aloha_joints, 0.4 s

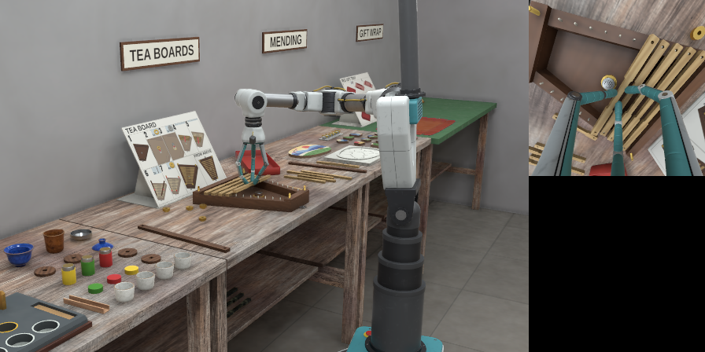R joints 85 44 -77 93 -98 96 -121, 558 -164 65, 0 0 -100, 98 -20 0, 20, tips 0 -5 199, 17 14 200, -17 14 200. Torso joints 285. Base. Camera -212 1920 687, 32 -91 -26, -94 -33 1
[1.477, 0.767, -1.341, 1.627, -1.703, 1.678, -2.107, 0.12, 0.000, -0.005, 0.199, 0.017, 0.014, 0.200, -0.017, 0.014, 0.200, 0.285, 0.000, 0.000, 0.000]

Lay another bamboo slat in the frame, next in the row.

[1.473, 0.768, -1.342, 1.629, -1.706, 1.672, -2.106, 0.03, 0.000, 0.001, 0.196, 0.018, 0.010, 0.199, -0.018, 0.011, 0.199, 0.285, 0.000, 0.000, 0.000]
